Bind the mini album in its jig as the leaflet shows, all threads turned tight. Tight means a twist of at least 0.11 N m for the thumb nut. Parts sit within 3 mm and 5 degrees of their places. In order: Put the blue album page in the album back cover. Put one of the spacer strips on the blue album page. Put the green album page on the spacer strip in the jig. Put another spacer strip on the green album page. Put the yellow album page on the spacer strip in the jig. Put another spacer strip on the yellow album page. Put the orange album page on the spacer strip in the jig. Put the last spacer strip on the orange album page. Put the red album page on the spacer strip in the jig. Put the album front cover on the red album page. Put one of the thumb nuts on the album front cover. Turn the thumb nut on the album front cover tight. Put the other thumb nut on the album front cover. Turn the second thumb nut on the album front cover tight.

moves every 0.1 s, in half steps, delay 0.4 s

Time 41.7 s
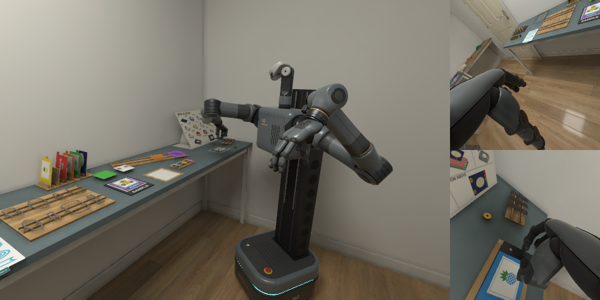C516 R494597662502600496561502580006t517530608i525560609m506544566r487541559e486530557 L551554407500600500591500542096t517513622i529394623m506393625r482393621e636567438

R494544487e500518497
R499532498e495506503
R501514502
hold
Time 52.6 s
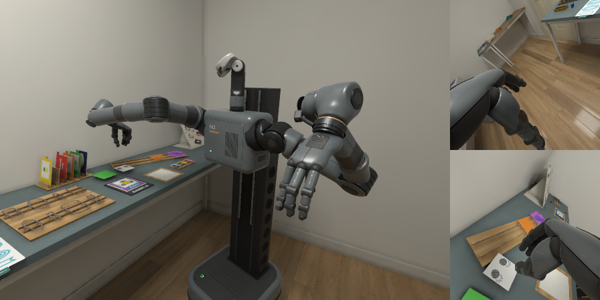C516 R364576532492600506542498591022t517528624i525565625m506565625r487540566e435523460 L541554353500600500568500574096t517513622i529394623m506393625r482393621e607568414

R500500500
hold
hold
hold
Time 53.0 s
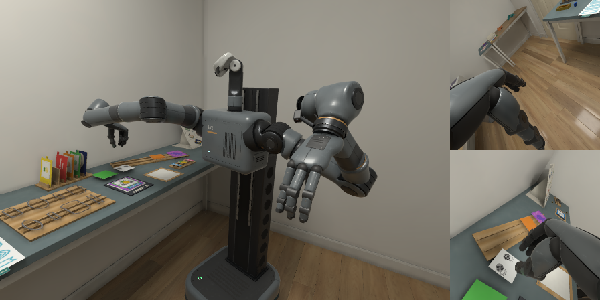C516 R364576531492600505542499591022t517528624i525565625m506565625r487540566e434523459 L541553353499600500568501574096t517513622i529394623m506393625r482393621e607567413

hold
hold
hold
R484490485501502504500
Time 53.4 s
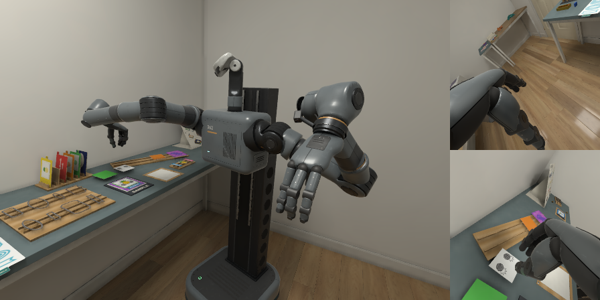C516 R363576531492600505541499591022t517528624i525565625m506565625r487540566e434523459 L541554352500600500567500574096t517513622i529394623m506393625r482393621e607567413

R467480468504504507500
R453472455504506509500e489504505
R443468447505508511500e485502507
R439464444507510513500e480502511
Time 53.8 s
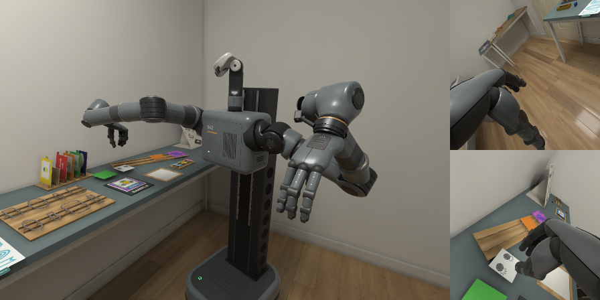C516 R363576531491599505542499591022t517528624i525565625m506565625r487540566e435523459 L541554352500600500567501574096t517513622i529394623m506393625r482393621e607567414

R437466444507510513500e474504514
R436474450505508511500e463504520
R435484463504506509500e458508525
R439504485501504506500e455510530
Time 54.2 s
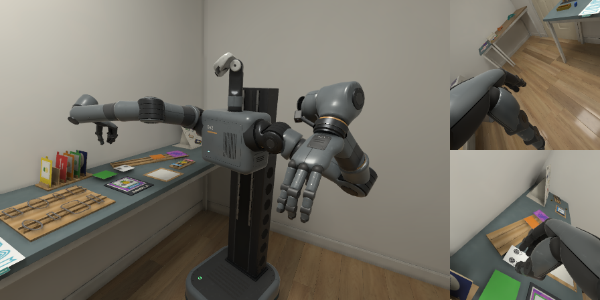C516 R350568519483598511547498588022t517528624i525565625m506565625r487540566e431524460 L541554352499600500567501574096t517513622i529394623m506393625r482393621e607568414

R447520503
R459526511498500502500
R470520511e471528519
R483510506e486524509
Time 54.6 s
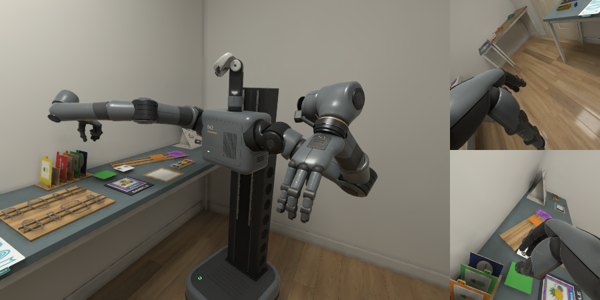C516 R336565511477596515552499585022t517528624i525565625m506565625r487540566e422526466 L541554352499600500567501574096t517513622i529394623m506393625r482393621e607568414

hold
hold
R502500500
R498502500t500504500i500496500m500496500
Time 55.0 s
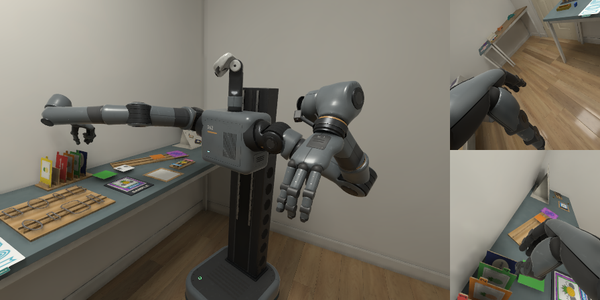C516 R329569513476596515552500585022t517528624i525565625m506565625r487540566e416531470 L541553353499600500567501574096t517513622i529394623m506393625r482393621e607567414

R486514501502498500500t500504499i500498499m500498499
R472526502t501508498i500496499m500496498r500500498e478532519
R467534501t500501500i500499500m500499500r500500501
R469538501500498500500t500503500i500498500m500498500r500500499
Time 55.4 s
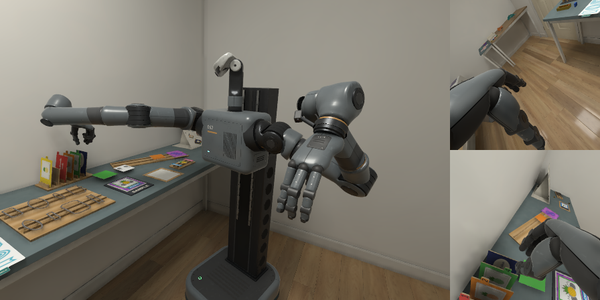C516 R329569513476596515552500585021t517528624i525565625m506565625r487540566e416531470 L541554352499600500567501574096t517513622i529394623m506393625r482393621e607567414

R477540497t500504499i500498499m500498499r500500497
R487538495t500500501i500499500m500499500r500500501
R491532496t500501500r500500501
R493526497t500503499i500499500m500498500r500500499
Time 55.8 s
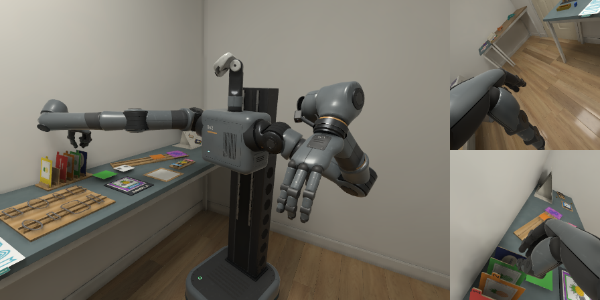C516 R323576513476596516551499586012t517533623i525562624m506561624r487540566e411537475 L541554352500600500567501574096t517513622i529394623m506393625r482393621e607567414

R498518498500500500500t500500499i500501500m500502501r500500501
R498510502t500497501i500500501
Ri500500501m500504502
Rt500498501
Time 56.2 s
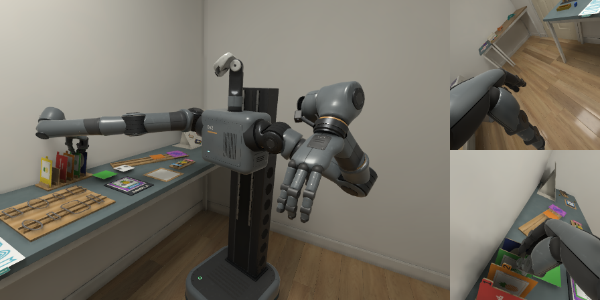C516 R321583512476596516551499586007t517536623i525560624m506558623r487540565e408541478 L542554352499600500567501574096t517513622i529394623m506393625r482393621e607567414

Rm500503501
hold
Rt500503500i500496500m500498501
Rt500505500i499494500m500495500
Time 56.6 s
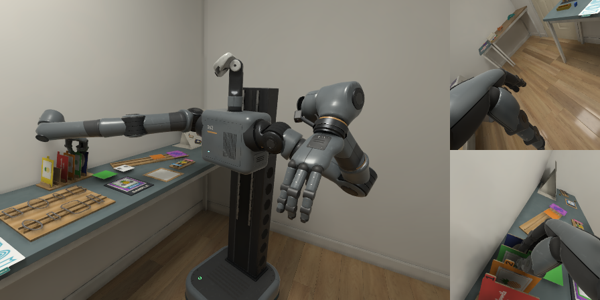C516 R320584512476596516551498586011t517533624i525561625m506559624r487540567e408541478 L541554352500600500567501574096t517513622i529394623m506393625r482393621e607567414

Rt500505500i499493500m500494500
Rt500505500i499494499m500494499
Rt500501499i500497499m500499499
Rt502516494i499492496m500494496r500500499
Rt504530485i499485493m500487492r500500497
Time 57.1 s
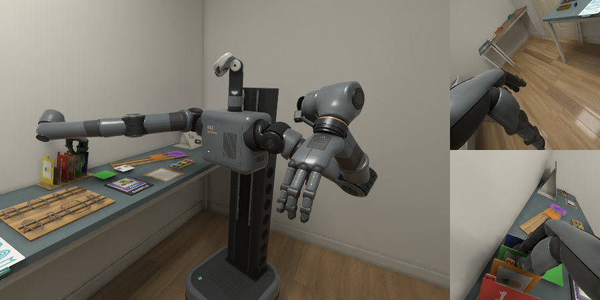C516 R321584513476596516551499586003t517537624i524555625m506556625r487540567e408541478 L541554353500600500567501574096t517513622i529394623m506393625r482393621e607567414

Rt506538479i498480490m500482490
Rr500500497
Rt506535480i498479490r500500497
R502498500r500500497
R515490495m500482489r500500497
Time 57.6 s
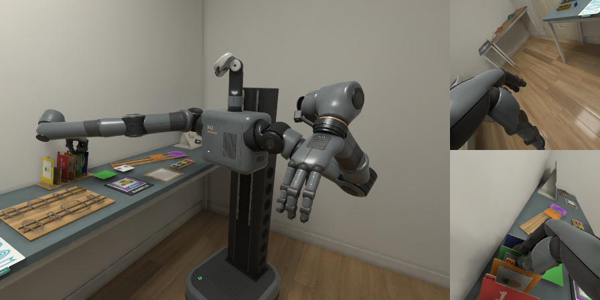C516 R320584513476596516551499586000t516540623i524553625m506554624r487540565e408541478 L541554352500600500567501574096t517513622i529394623m506393625r482393621e607567413

R530482489
R547470482i498479489r500501497e543478454 Le500500500
R561462479e556476447
R570458474t506532482r500501498e562476448
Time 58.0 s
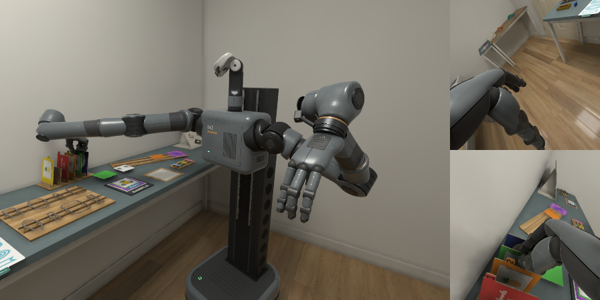C516 R321584512476596516551499586000t516541622i524553625m506554624r487540562e409541477 L541554352500600500567501574096t517513622i529394623m506393625r482393621e607567414

R578456475e572480447
R580460491494500501500e572472456
R578468512484498501500t506531482i498478488r500501499e570454466
R566486539476494503500e553438482
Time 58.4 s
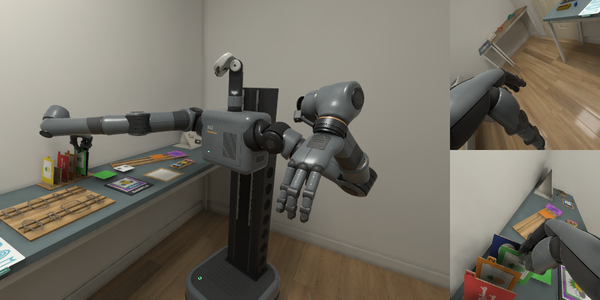C516 R332577508476596515550499586000t517543622i524554625m506554624r487541558e421536465 L541554352500600500567500574096t517513622i529394623m506393625r482393621e607567414

R548500559472494504500e530434498
R540512571468494505500e510438510
R538514572466492505500e501442516
R540512571468492505500e491442524
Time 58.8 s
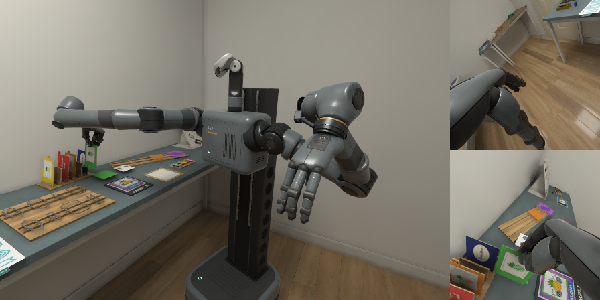C516 R349570507474596507549507587000t517543622i524554625m506554624r487542557e436527457 L542554352500600500567500574096t517513622i529394623m506393625r482393621e607567413

R540510569468492505500e483440532
R539510565470494504500e478440540
R534510560472494504500e475442544
R528510553477494505500e475448546
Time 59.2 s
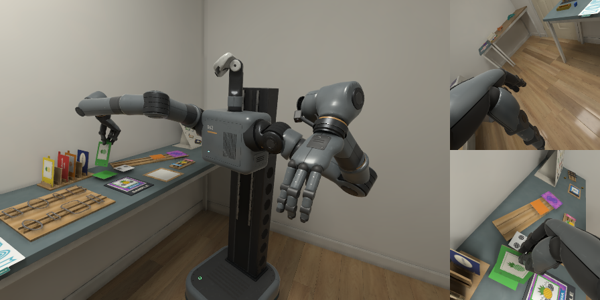C516 R357572521470594482543530585000t517543622i524554625m506554624r486542556e437514461 L541554353500600500567500574096t517513622i529394623m506393625r482393621e607567413

R524508546480496504500
R522506536484496501500
R516504527488496503500
R507502515
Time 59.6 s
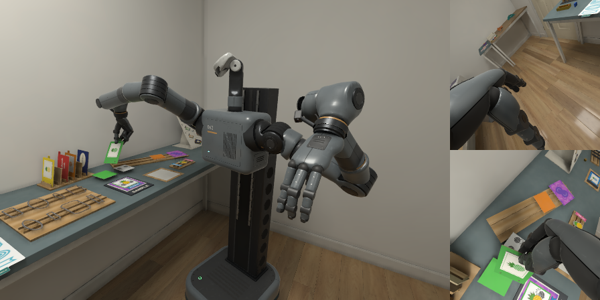C516 R365574534468586460537550578000t517543622i524554625m506554624r486542556e432501470 L541553352499600500567501574096t517513622i529394623m506393625r482393621e607567413

R503500505498500500500
Rt506531484m500481488
hold
hold
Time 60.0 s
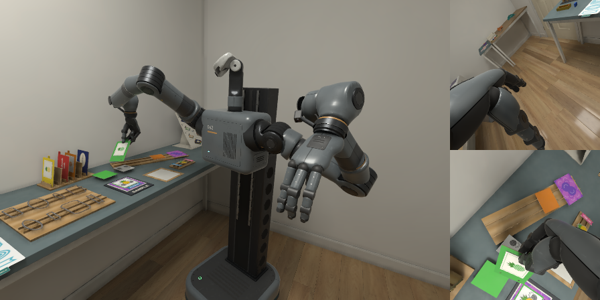C516 R369575540468581451534558574000t517543622i524554625m506554624r486542556e428496477 L541554353499600500567501574096t517513622i529394623m506393625r482393621e607567413

B495500496
B486500490
B475500482
B465501474
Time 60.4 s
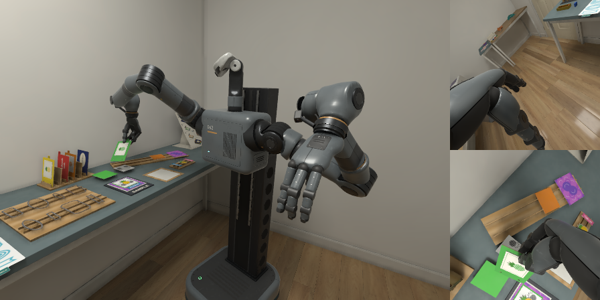C516 R369575541468580450534559573000t517542622i524554625m506554624r486542556e428496477 L541554352500600500567501574096t517513622i529394623m506393625r482393621e607567414

R504498507 L503496505 B456502467
B449502462
B443502461
B438503458
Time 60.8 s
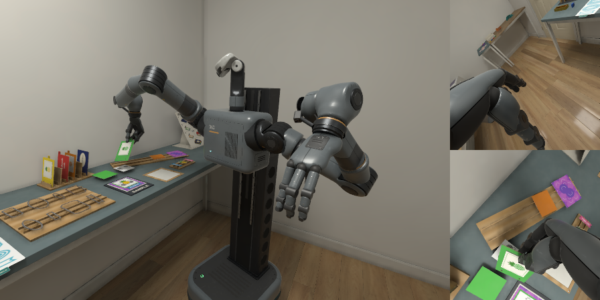C516 R373575547467581451536559573000t517542622i524554625m506554624r486542556e431496483 L542554355500600500569500573096t517513622i529394623m506393625r482393621e609567416

L503500501 B434503455
R503500503 B431503453
L502498504 B432503455
B432503454
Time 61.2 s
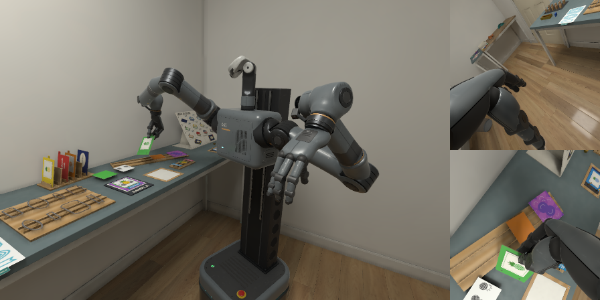C516 R394575578462580454543559568000t517542622i524554625m506554624r486542556e445496508 L541554370500600500576500565096t517513622i529394623m506393625r482393621e614567422

B436503456
B440503460
B446502465
B454502471
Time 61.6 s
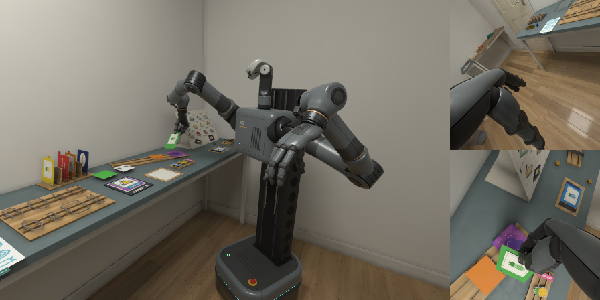C516 R432575620455580461553559561000t517542622i524554625m506554624r486542556e473496546 L544553391500600500585501552096t517513622i529394623m506393625r482393621e625567431

R497500495 B461501475
B470501480
L498502497 B480501488
R495500496 L499502496 B490501494
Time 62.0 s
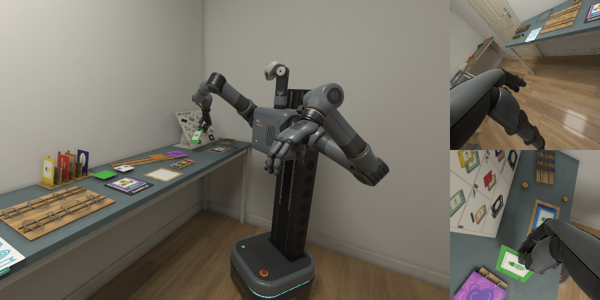C516 R465575647451580466560560554000t517542622i524554625m506554624r486542556e495496567 L549553406499600500591501542096t517513622i529394623m506393625r482393621e634567437

L498502497
hold
hold
hold
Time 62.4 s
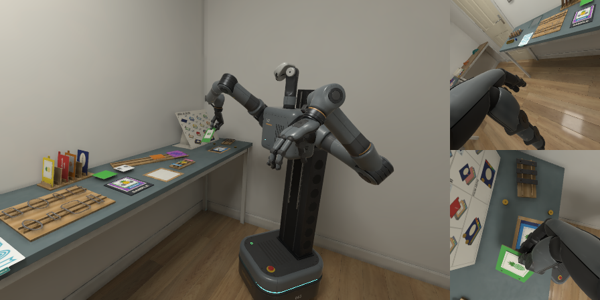C516 R481575658449580469563560550000t517542622i524554625m506554624r486542556e505496575 L552553413499600500593501537096t517513622i529394623m506393625r482393621e637567439

hold
hold
hold
hold
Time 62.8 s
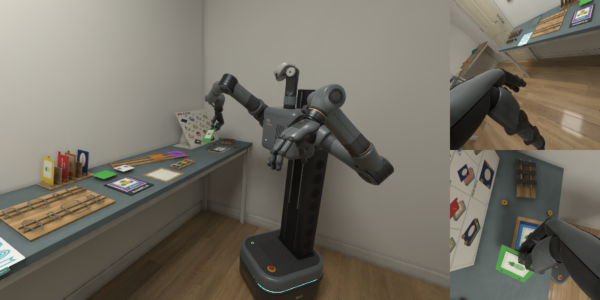C516 R480575657449580469563559551000t517542622i524554625m506554624r486542556e505496574 L552554412500600500593500537096t517513622i529394623m506393625r482393621e637567439

hold
R522510505495498507500
R546520512490494513500
R563526519485494517500e513456571
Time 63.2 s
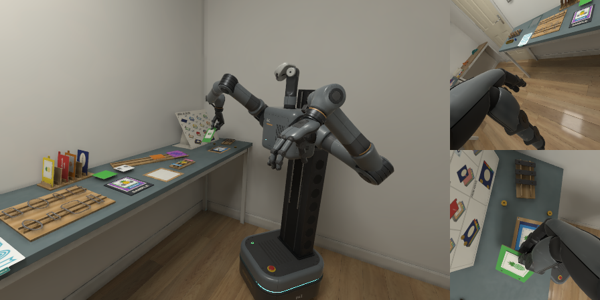C516 R480575657449580469563559551000t517542622i524554625m506554624r486542556e505496574 L552554413499600500593501537096t517513622i529394623m506393625r482393621e637567439

R576532521483492521500t505530483i498477488m500481487
R581538522480490523500
R584540522480490523500
R586540521480490523500e538478638
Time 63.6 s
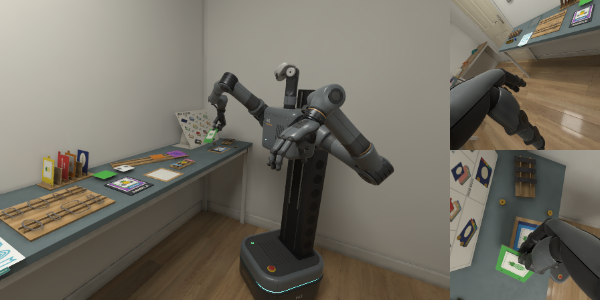C516 R486578659445575464557565549000t517542622i524554625m506554624r486542556e506490583 L551554412499600500593500537096t517513622i529394623m506393625r482393621e637567438

R583538521482490522500e544492636
R579536519482492522500
R572536517483492521500
R561536515485494517500
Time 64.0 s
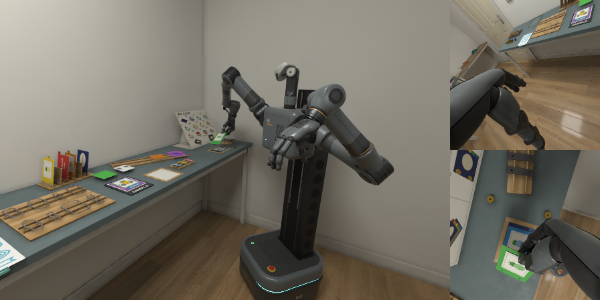C516 R501584662437561452544579543000t517542622i524554625m506554624r486542556e510484603 L552554413499600500593500537096t517513622i529394623m506393625r482393621e637568438

R548534513490494513500
R531534506495496507500
R511532501
R502520499500500500500
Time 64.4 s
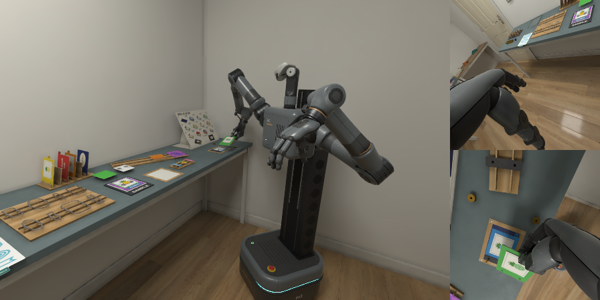C516 R518591666432542440526591533000t517542622i524554625m506554624r486542556e519486631 L552553413499600500593501537096t517513622i529394623m506393625r482393621e637567439

hold
hold
hold
R478500502498500501500
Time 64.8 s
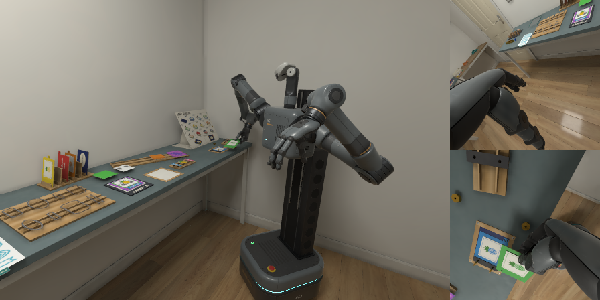C516 R525599667431534436520594529000t517542622i524554625m506554624r486542556e523492644 L552553413499600500593501537096t517513622i529394623m506393625r482393621e637567439

R456502502497500502500
R440504504497500505500
R437504504497500505500
R438502503497500505500e504498499
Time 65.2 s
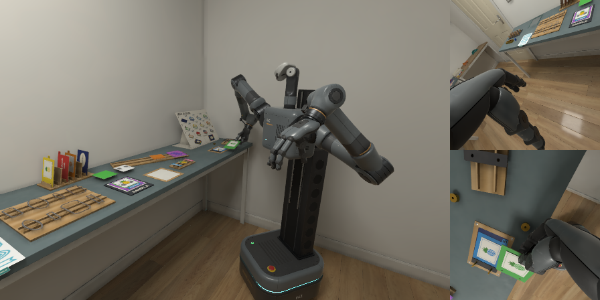C516 R525599668431534436520594529000t517542622i524554625m506554624r486542556e523492644 L552553413499600500593501537096t517513622i529394623m506393625r482393621e637567439

R444502504497500505500e506498501
R451502503e501500502
R461502503497500502500
R473506501t505529484i498476487
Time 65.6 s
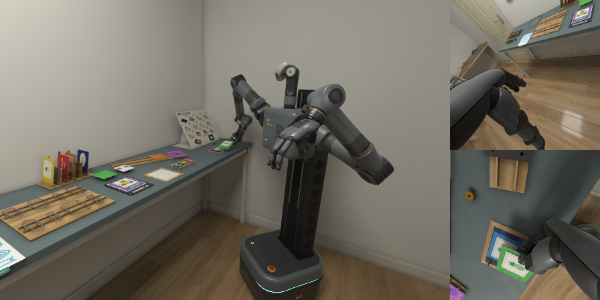C516 R510600668430529435516595526000t517542622i524554625m506554624r486542556e523492643 L551554413499600500593500537096t517513622i529394623m506393625r482393621e637568438

R483508501
R493508501
R497508500
R500506500
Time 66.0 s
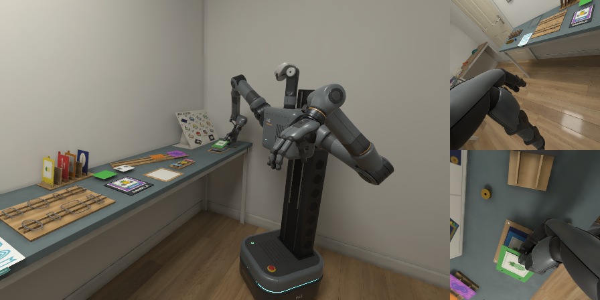C516 R502600669430527434514596524000t517542622i524554625m506554624r486542556e523492643 L552553413499600500593501537096t517513622i529394623m506393625r482393621e637567438

R500506500
R500506500
R500506500
R502506499
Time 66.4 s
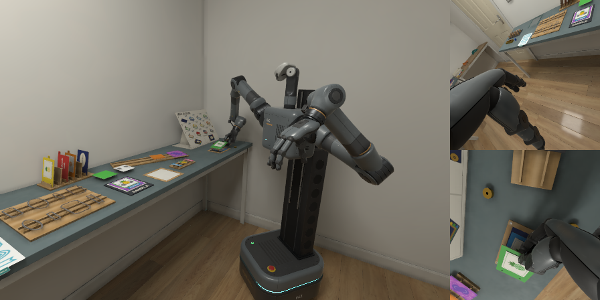C516 R500602669430527434514596524000t517542622i524553625m506553624r486542556e523493644 L552554413499600500593501537096t517513622i529394623m506393625r482393621e637567439

R502506499
hold
hold
hold
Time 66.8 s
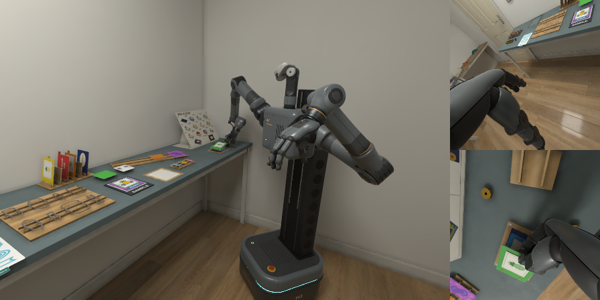C516 R500603669430527434514596524000t517542622i524553625m506553624r486542556e523494645 L551553413499600500593501537096t517513622i529394623m506393625r482393621e637567439

Rt502516494i499487495m500490495
Rt500501500i500499500m500499500
Rt500499500i500501500m500501500
Rt500499499i500501499m500502499
Rt500499499i500502499m500502499
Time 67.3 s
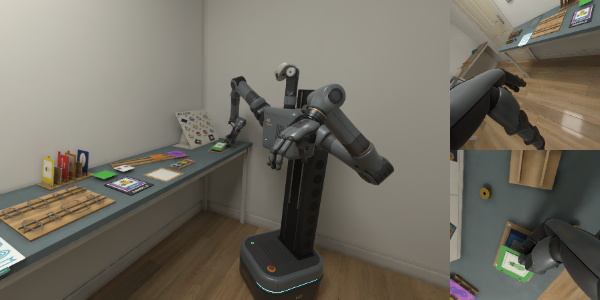C516 R500604669429527434514596524000t517542622i524553625m506554624r486542556e523494645 L551553413499600500593501537096t517513622i529394623m506393625r482393621e637567438

Rt500498500i500503500m500502500
Rt500491501i501510500m500508500r500499504
Rt500490501m500508500r500498506
Rr500498507
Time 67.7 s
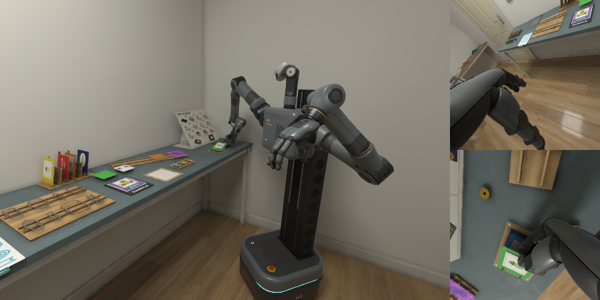C516 R500604669429527434514596524000t517539622i524555625m506556624r486542556e523494645 L551553413499600500593501537096t517513622i529394623m506393625r482393621e637567438

Rm500505501r500499505
Rm500505501r500500504
Rm500505501
Rm500505501
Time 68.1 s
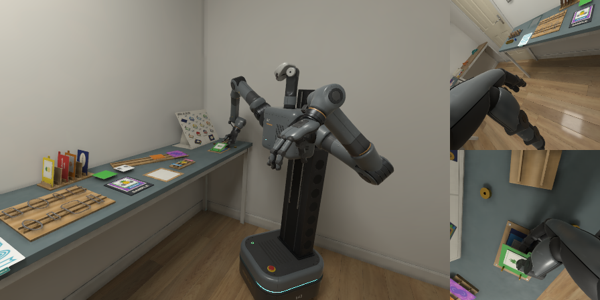C516 R500604669429527434514596524018t517530623i525565624m506562624r487540562e523494645 L552554413499600500593501537096t517513622i529394623m506393625r482393621e637567438

Rm500506501r500500501
R498502501503500495500
R497502502510500484500m500506501
R497502502514502476500
R496502501516502472500
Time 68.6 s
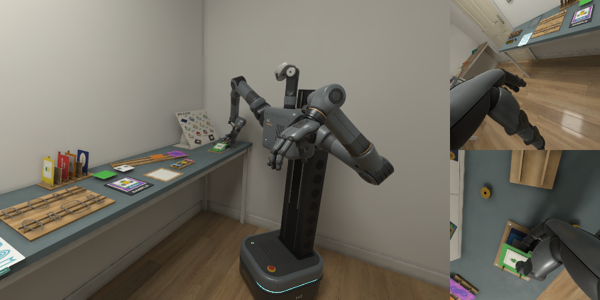C516 R500603668430527434514596524020t517529623i525566624m506563624r487540566e523494645 L552554412499600500593501537096t517513622i529394623m506393625r482393621e637567439

R494500502517500474500m500498500
R495500504519498472500m500496499
R502500512519496475500e468498454
R507500522517494479500m500498500e476504470
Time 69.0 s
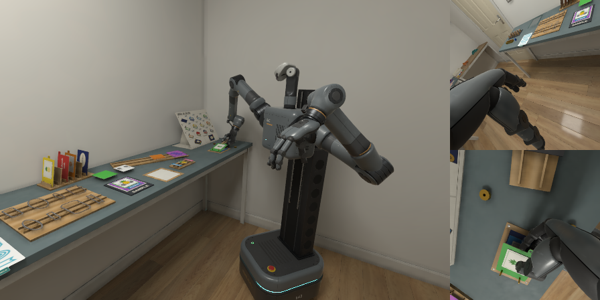C516 R500604669432538437524592530022t517529623i525566624m506569625r487540567e520492640 L552553413499600500593501537096t517513622i529394623m506393625r482393621e637568439

R514502530514492486500
R515502532511492488500
R514492524510496490500
R516474510509498493500
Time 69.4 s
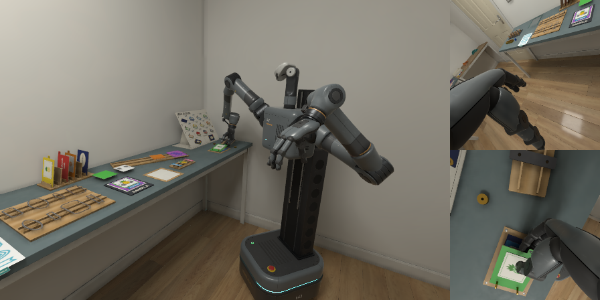C516 R500605671444560443542580543021t517529623i525566624m506566624r487540567e511491627 L551554413499600500593501537096t517513622i529394623m506393625r482393621e637567439

R518462501509500493500
R520460497509500493500
R518464496509500493500
R513470500508500494500e501488469
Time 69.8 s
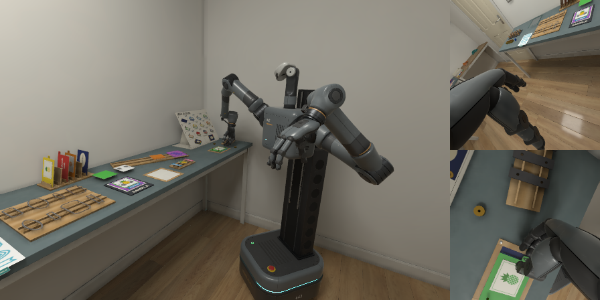C516 R503604677452570446547572552021t517529623i525566624m506565625r487540567e509492624 L551553413499600500593501537096t517513622i529394623m506393625r482393621e637567439

R510480500
R504490499502500499500
hold
hold
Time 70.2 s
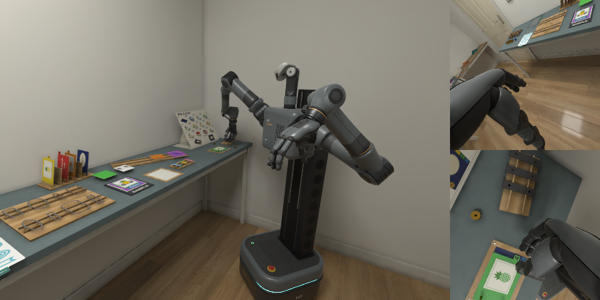C516 R507597676456575451550566556021t517529623i525566624m506565625r487540567e507489617 L552554413499600500593501537096t517513622i529394623m506393625r482393621e637567439

hold
Rt500498501i500502501
Rt500490502i501511502m500492494
Rt500476502i502525502m500482477
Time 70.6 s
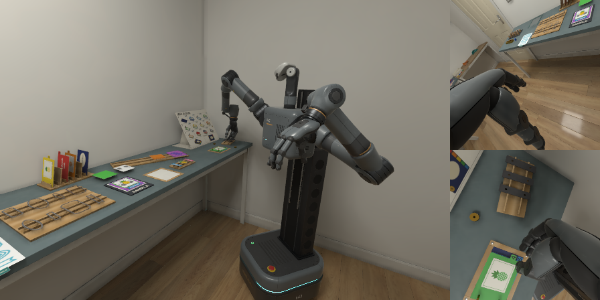C516 R508595676457577453551564558021t517529623i525566624m506565625r487540567e508488614 L552553413499600500593501537096t517513622i529394623m506393625r482393621e637567439

Rt500467499i503530499m500480462
Rt501469497i503527497m500489465
Rm500496478
Rt500491498m500499490
